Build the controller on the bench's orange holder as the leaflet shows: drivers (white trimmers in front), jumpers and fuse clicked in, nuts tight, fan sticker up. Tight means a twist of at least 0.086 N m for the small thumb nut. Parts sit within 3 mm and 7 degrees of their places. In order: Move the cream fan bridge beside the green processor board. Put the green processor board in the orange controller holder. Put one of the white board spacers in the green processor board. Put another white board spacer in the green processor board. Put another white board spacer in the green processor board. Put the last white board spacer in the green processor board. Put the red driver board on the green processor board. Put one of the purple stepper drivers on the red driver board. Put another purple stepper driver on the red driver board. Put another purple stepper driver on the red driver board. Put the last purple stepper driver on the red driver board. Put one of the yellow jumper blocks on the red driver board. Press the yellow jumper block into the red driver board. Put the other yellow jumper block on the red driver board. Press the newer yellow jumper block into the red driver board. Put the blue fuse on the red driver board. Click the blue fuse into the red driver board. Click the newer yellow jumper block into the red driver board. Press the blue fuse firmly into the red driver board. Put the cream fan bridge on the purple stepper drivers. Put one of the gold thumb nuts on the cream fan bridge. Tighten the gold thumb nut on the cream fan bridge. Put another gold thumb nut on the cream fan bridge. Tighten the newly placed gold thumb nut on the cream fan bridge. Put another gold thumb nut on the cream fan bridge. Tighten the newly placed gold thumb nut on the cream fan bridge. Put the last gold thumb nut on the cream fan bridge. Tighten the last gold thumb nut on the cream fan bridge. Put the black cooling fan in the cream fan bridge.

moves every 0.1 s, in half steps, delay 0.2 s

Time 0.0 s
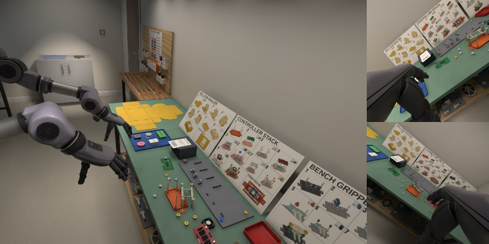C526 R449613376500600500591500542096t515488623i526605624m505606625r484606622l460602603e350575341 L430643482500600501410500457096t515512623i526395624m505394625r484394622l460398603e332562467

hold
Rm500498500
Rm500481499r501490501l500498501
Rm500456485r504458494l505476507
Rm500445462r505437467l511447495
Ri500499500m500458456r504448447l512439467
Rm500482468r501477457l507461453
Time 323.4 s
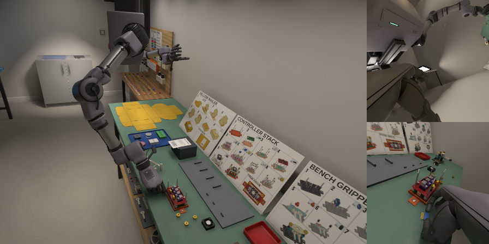C526 R486683436519597517561502421006t515531608i522559610m505544566r488541559l473538553e413573450 L507559613587482454549539578096t515512623i526395624m505394625r484394622l460398603e405581690

R496486513502494502500m500500502r500500502l500500501
R492486519502492502500i500498499m500500502
R493488521499486506500m500500502l500500502
R493486523493480511500
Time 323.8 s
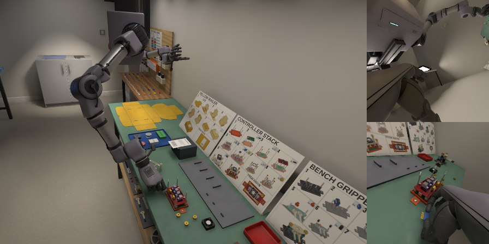C526 R485680438516597519564504424006t515530608i522559609m505544565r488542559l473539553e413569448 L507559613587482454549539578096t515512623i526395624m505394625r484394622l460398603e405581690

R499484528491474511500
R504484532490470513500
R514482535488464516500
R523482539490460515500
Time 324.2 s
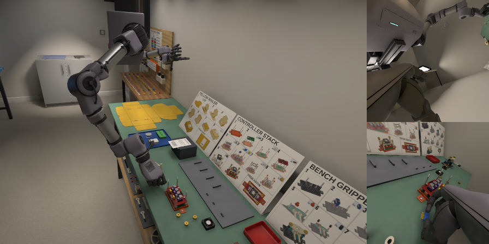C526 R483677443508598517574506433006t515530608i522559610m505544567r488541559l473539555e412565446 L507559613587482454549539578096t515512623i526395624m505394625r484394622l460398603e405581690

R529482541490454515500
R533482542488448516500
R538480544486438518500
R540480543486430520500
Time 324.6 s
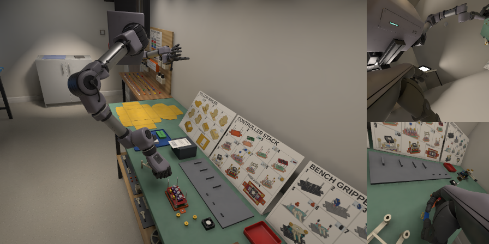C526 R487673451492599509590511457006t515530608i522559610m505544567r488541559l473539555e413565445 L507559613587482454549539578096t515512623i526395624m505394625r484394622l460398603e405581690

R544480543488420518500
R546480545492414515500
R548482545493410511500t501504499i500497498r500500501
R548488543497410506500i500496498l500500499
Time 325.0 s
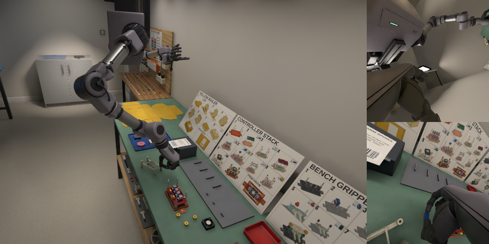C526 R495669460479597492598521505006t515531608i522559610m505544567r488541559l473539555e421566442 L507559613587482454549539578096t515512623i526395624m505394625r484394622l460398603e405581690

R548494543502410502500m500500499r500500499
R545498539506412497500t501505498i500495498m500500498l500500498
R545500535509416491500r500501498
R544502533512420486500
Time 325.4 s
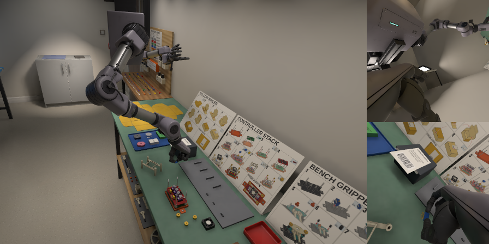C526 R506666469485596476573527563006t515531608i522559609m505544567r488541560l473539554e431570441 L507559613587482454549539578096t515512623i526395624m505394625r484394622l460398603e405581690

R542504529516428482500m500500499r500501499l500501499
R537506526517436478500
R535506522519442473500
R531506520521450473500
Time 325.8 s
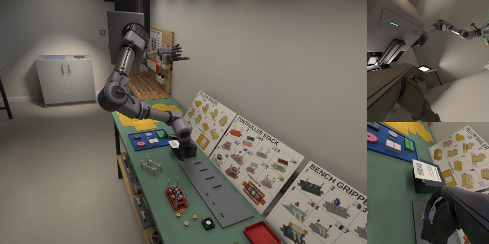C526 R516667476508598482526515595006t515531608i522558610m505544565r488542558l472539553e440576444 L507559613587482454549539578096t515512623i526395624m505394625r484394622l460398603e405581690

R528508517521458471500
R526512515521466471500
R522516513521476471500
R520520514519484473500t501504499i500496498
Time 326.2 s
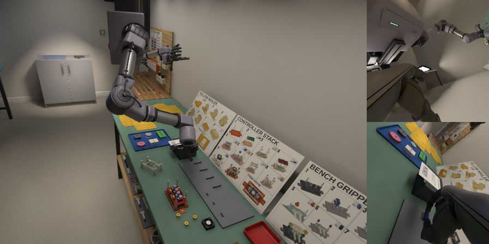C526 R524668482531595504490499599006t515531608i522558610m505544565r488543558l472540552e446580446 L507559613587482454549539578096t515512623i526395624m505394625r484394622l460398603e405581690

R515520510517490476500
R511518509515494478500t501503499i500497499m500500501r500499501l500499501
R506518503512496480500m500500502r500499502l500499502
R504518503510498483500
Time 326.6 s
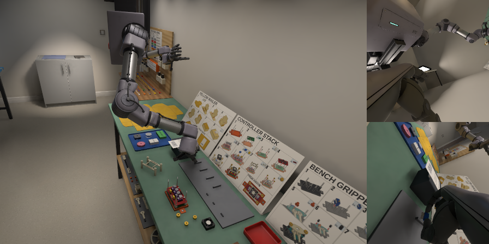C526 R529671486547585522475489596006t515531609i522558610m505544565r488543558l472540552e449585451 L507559613587482454549539578096t515512623i526395624m505394625r484394622l460398603e405581690

R502514502508500487500m500500502
R502512502505500489500
R500508500503500494500
R500506500501500496500
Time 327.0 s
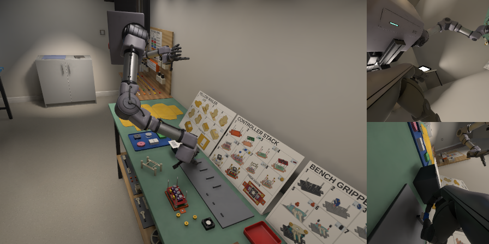C526 R530675487558576530472484595006t515531609i522558610m505544567r488542560l473539554e450589454 L507559614587482454549539578096t515512623i526395624m505394625r484394622l460398603e405581690

hold
hold
hold
R496506502501498490500
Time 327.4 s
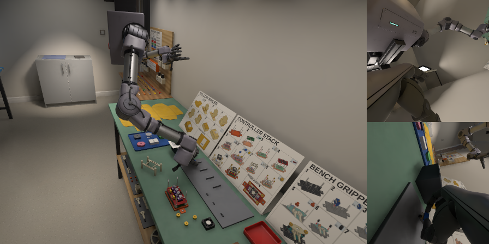C526 R531676487561573531471484594006t515531609i522558610m505544568r488542560l473539554e450590455 L507559613587482454549539578096t515512623i526395624m505394625r484394622l460398603e405581690

R494514503502494482500
R494514503
R500508502i500498499
R502504500500500498500t500501500i500499500
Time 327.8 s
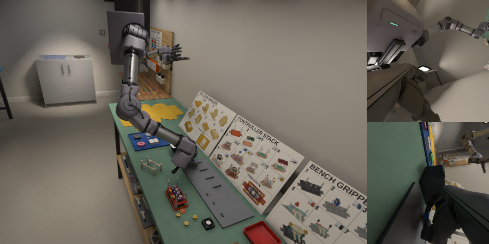C526 R530678487565568533468486594006t515531608i522558610m505544568r488542560l473539554e450591456 L507559613587482454549539578096t515512623i526395624m505394625r484394622l460398603e405581690

Rt500500501i500500501
Rt500499500i500501500
R502502502t500498500
Rt500498500i500502500
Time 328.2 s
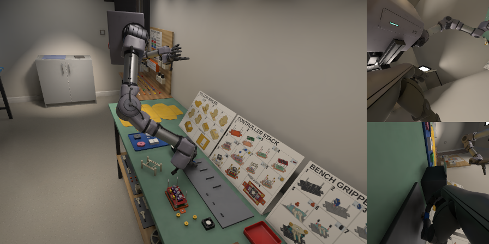C526 R530678487566567533467486593006t515531608i522559610m505544568r488542560l473539554e450591457 L507559613587482454549539578096t515512623i526395624m505394625r484394622l460398603e405581690

Rt500496500i500504500
R500500500t501494500i501508500m500500502r500499502l500499502
Rt500496500m500500504r500499504l500499503
Rt500499500i500504500m500500505r500499505l500499504
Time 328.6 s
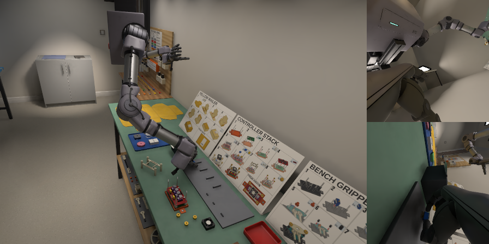C526 R530678487566567533467486593011t515527608i522562610m505544568r488542560l473539554e451592457 L507559613587482454549539578096t515512623i526395624m505394625r484394622l460398603e405581690

Rt500501500m500500504
Rr500500502l500500502
Rt500501500r500500501
Rm500500501r500500501l500500501
hold
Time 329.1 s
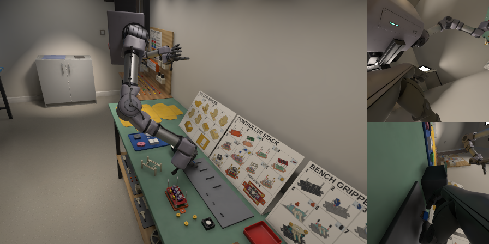C526 R530678487566567533467486593015t516525608i523568610m505544574r489540565l473538559e451592457 L507559613587482454549539578096t515512623i526395624m505394625r484394622l460398603e405581690

R500498500
R500490500
R500478498
R500458498
R502440500
R502432500
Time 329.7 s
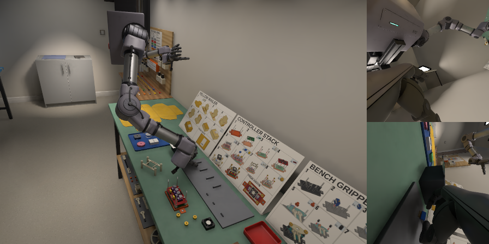C526 R530677487566567533467486594015t516526608i523568610m505544574r489540566l473538559e450590455 L507559614587482454549539578096t515512623i526395624m505394625r484394622l460398603e405581690

R500436500
R500450500
R500470500
R500486502
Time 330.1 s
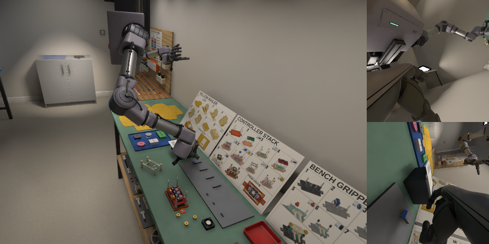C526 R530662487566568533467487594015t515526608i523568610m505544574r489540566l473538559e448578445 L507559613587482454549539578096t515512623i526395624m505394625r484394622l460398603e405581690

hold
hold
R500500500
hold
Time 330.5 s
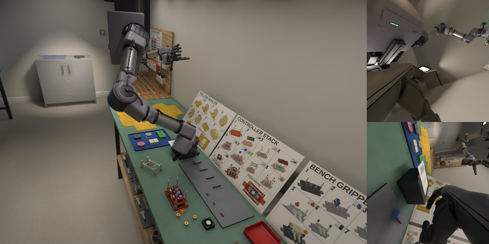C526 R530658487566568533467486594015t515526608i523568610m505544574r489540566l473538559e449574442 L507559613587482454549539578096t515512623i526395624m505394625r484394622l460398603e405581690

Rt500498504i500503505
Rt499488512i501515513
Rt499476516i502529515
Rt500471511i502529509
Rt501474503i502521501
hold
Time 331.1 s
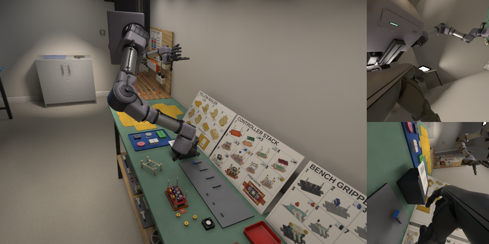C526 R530658487566567533467486593035t514514620i524584624m505544574r489540566l473538559e449574442 L507559613587482454549539578096t515512623i526395624m505394625r484394622l460398603e405581690

hold
hold
R500490500t500505501i500498501
R500482500498500502500t500508501i500495501
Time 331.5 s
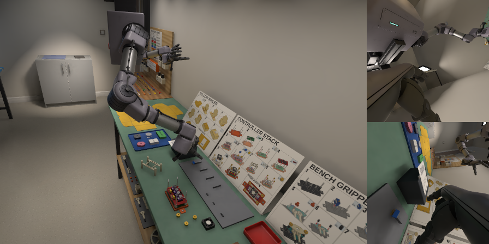C526 R530658487566567533467486593071t515489623i526605625m505544574r489540566l473538559e449574442 L507559613587482454549539578096t515512623i526395624m505394625r484394622l460398603e405581690

R504482500495500511500t499511501i499492501
R504490501492502519500t499511500i499491500
R508492503486502532500t500511500i499490500
R510494503479502545500t500511500i499490500
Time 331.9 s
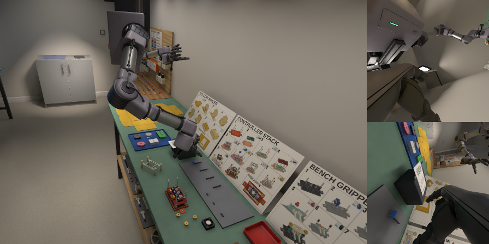C526 R530655487562572531468487594057t515498625i525597626m505544574r489540566l473538559e450570440 L507559613587482454549539578096t515512623i526395624m505394625r484394622l460398603e405581690

R517494504476504553500t500511500i499490500
R517496504473506560500t500511500i499489500
R516498502471506562500t500511500i499489500
R518498502471506562500t500509500i499489500
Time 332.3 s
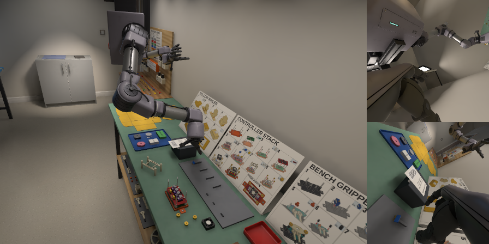C526 R532655487535592518474491596037t515512625i524585626m505544574r489540566l473538559e453573442 L507559613587482454549539578096t515512623i526395624m505394625r484394622l460398603e405581690

R519500504473506562500t500507500i499489500
R517504504475506561500t500507500i499494500
R515514504479504555500t500502500i499494500
R513526504484502546500i500498500
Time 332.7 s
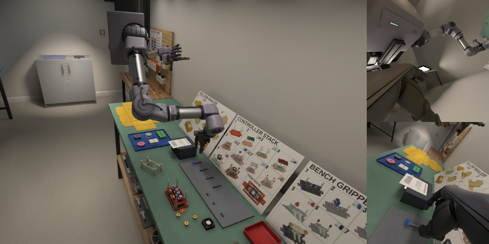C526 R534655487491600498480500598020t515522625i523571626m505544574r489540566l473538559e465591459 L507559613587482454549539578096t515512623i526395624m505394625r484394622l460398603e405581690

R507544505488502532500t500504499i499493499m500500499r500500499l500500499
R503556506492500517500t500502500i500499500m500499500r500499500l500500501
R498560502497498508500
R498554502i500502500m500500501r500500501l500500501
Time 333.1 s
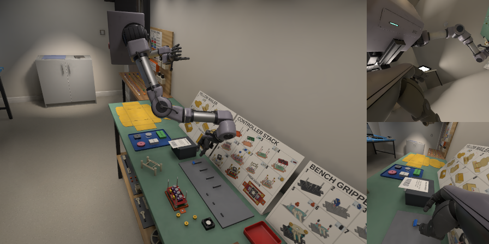C526 R535660487464593489482505598016t515525624i522567626m505544574r489540566l473538559e483598479 L507559614587482454549539578096t515512623i526395624m505394625r484394622l460398603e405581690

R498540502
R498524502
hold
R500504500
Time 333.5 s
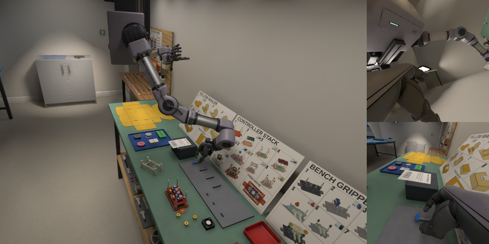C526 R535672487460591488481505598014t515526625i522566626m505543575r489540566l473538560e490598487 L507559613587482454549539578096t515512623i526395624m505394625r484394622l460398603e405581690

hold
hold
R490512503494496513500
R479524507489492524500
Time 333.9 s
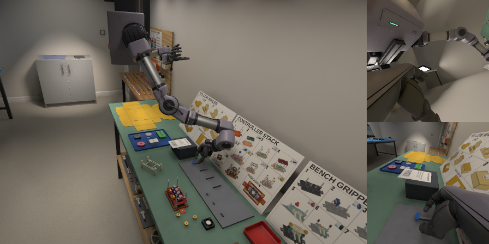C526 R535673487461591487481505598014t515526625i522566626m505544575r489540566l473538560e491597488 L507559613587482454549539578096t515512623i526395624m505394625r484394622l460398603e405581690

R481522508492492519500
R486516500t500503500i500499500
R489510493t500506500i499495500
R494506499t500506500
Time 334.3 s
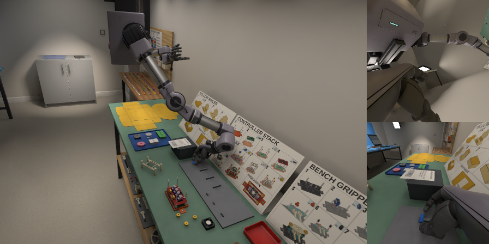C526 R531677488451585481476508597014t515526625i522566626m505544575r489540566l473538560e498595494 L507559614587482454549539578096t515512623i526395624m505394625r484394622l460398603e405581690

R498504502t500505500i499495500
R500502500t500505500i499495500
Rt500506498i500495498m500500499l500500499
Rt501514495i499487495m500500497r500500497l500500498
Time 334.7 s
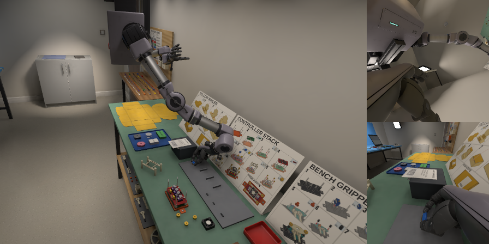C526 R530678487451585481476508597007t515531625i522562626m505544575r489540566l473538560e498595495 L507559613587482454549539578096t515512623i526395624m505394625r484394622l460398603e405581690

Rt501522491i498479490l500500497
Rt502525490i498478490m500500497r500500497
R500500502m500500497r500500497l500500498
R500494504m500500497r500500497l500500498
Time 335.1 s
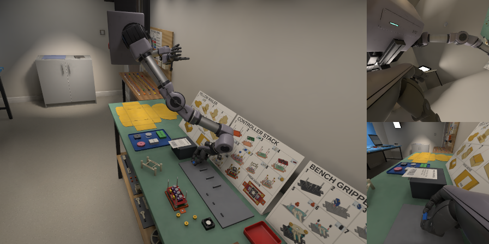C526 R530678486451585481476508597004t515533624i522560625m505544572r489540564l473538558e498595495 L507559613587482454549539578096t515512623i526395624m505394625r484394622l460398603e405581690

R500488504t504523491m500500497r500500497l500500498
R500490500500500500500m500500497r500500497l500500498
R499494494498502500500t507519493i498481492m500500497l500500498
R501496490496502500500t507512497i499488496m500500497r500501497l500501498
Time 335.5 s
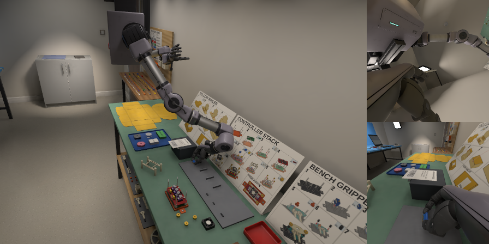C526 R530676487451585481476508597003t511534623i522560625m505544568r489540560l473538555e496596494 L507559613587482454549539578096t515512623i526395624m505394625r484394622l460398603e405581690

R500496486494504501500t507509498i499490497m500500497l500501498
R500496482492506501500m500500497l500501498
R499494476490506501500t503511497m500501498r500501499l500501498
R499492472488506501500
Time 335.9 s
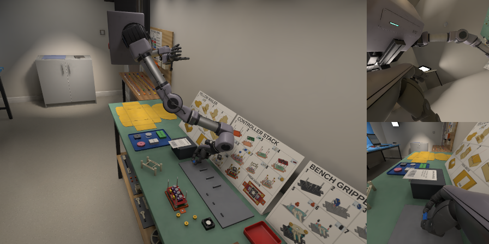C526 R530675485451584479478512597005t515532624i522561625m505544564r488541557l473539553e495596492 L507559614587482454549539578096t515512623i526395624m505394625r484394622l460398603e405581690

R500490470486508502500
R500490464484510502500
R499488460482512500500
R497484456478514501500
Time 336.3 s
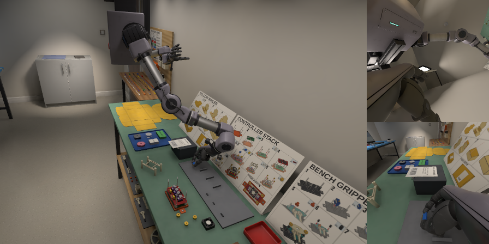C526 R530673478448582474484520596005t515532624i522561625m505545563r488542556l472540551e494596489 L507559613587482454549539578096t515512623i526395624m505394625r484394622l460398603e405581690

R496482454476514501500
R498480452476516501500
R498478450476518499500
R497474446472518499500
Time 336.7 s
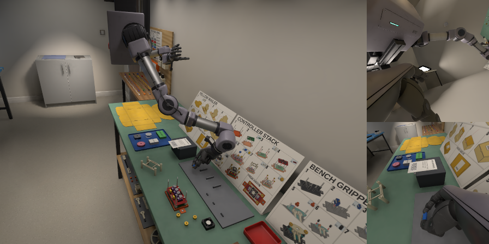C526 R529670468445576466493536593005t515532624i522561625m505545563r488542556l472540551e490596484 L507559613587482454549539578096t515512623i526395624m505394625r484394622l460398603e405581690

R495472444470520500500
R495470446469522498500t502512497i499488496r500501499l500501500
R495466444467524496500t502511497i499489496
R495466446465524496500t502512497i499488496
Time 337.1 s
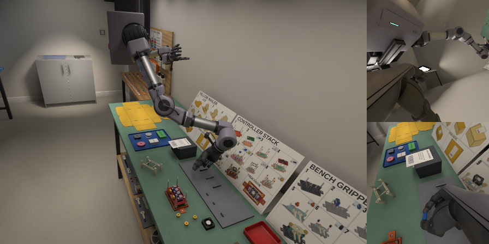C526 R528664457440569460507555583005t515532624i522561625m505545563r488542556l472540551e486595478 L507559614587482454549539578096t515512623i526395624m505394625r484394622l460398603e405581690

R496466450465524496500t503515496i499486495
R494466454465526494500t503512497i499488496
R495466456467526492500t503512496
R495468460467526492500t503514495i499486494
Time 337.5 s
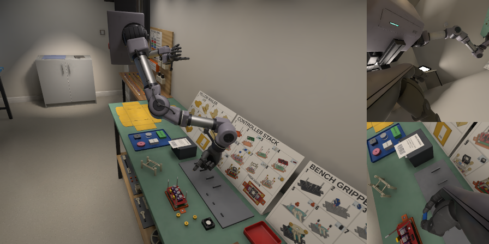C526 R527656445434560455523573564005t514533624i522561625m505545563r488543555l472540551e481594470 L507559614587482454549539578096t515512623i526395624m505394625r484394622l460398603e405581690

R494470466469526490500t503517494i498484493
R494472470469526490500t503514496i499486495
R495476472471526490500t504517494i499484494
R495480478472526487500t504519494i498482493
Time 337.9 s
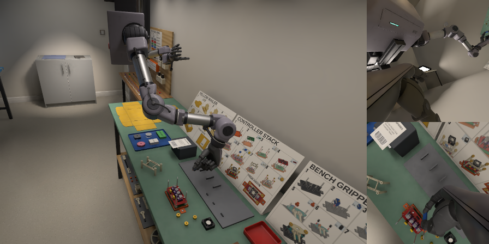C526 R526649437429554455539584538005t514533624i522560625m505545563r488543555l472540551e475591463 L507559614587482454549539578096t515512623i526395624m505394625r484394622l460398603e405581690

R494482481472528485500t504517495i499484494
R494486483472528485500t504519494i498482493
R496488484474528485500t505521492i498479491
R497492488476526483500t505523491i498477490
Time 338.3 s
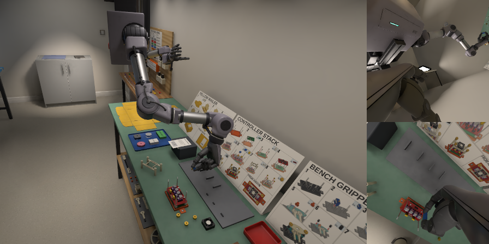C526 R524644432425552459552585510004t514533624i522560625m505545563r488543555l472540551e470588458 L507559613587482454549539578096t515512623i526395624m505394625r484394622l460398603e405581690

R495496489475526481500
R493500491477528481500t505516495i499483494
R493502493479528480500t505518494i498481492
R495504495479528478500t505520493i498479491
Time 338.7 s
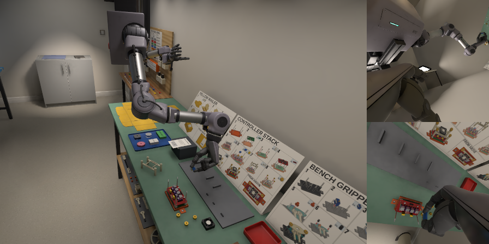C526 R523643430424554464563576483004t514534624i522560625m505545563r488543555l472540551e466587455 L507559613587482454549539578096t515512623i526395624m505394625r484394622l460398603e405581690

R493508493479528478500t504513496i499485494
R493512495481528476500t504511497i499488496
R493514495483530476500t504510497i499489496
R491516495485530476500t503512497i499488496
